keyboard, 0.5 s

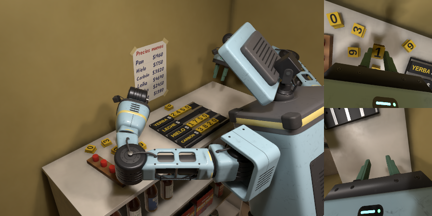R 309 653 1399, -24 94 -24, -69 0 73, 44. L -162 700 975, -28 92 26, 67 -1 74, 33. Base. Camera 766, -1 52 85, 100 1 0

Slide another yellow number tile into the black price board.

L> d126 w80 i1 e1 j2 x8
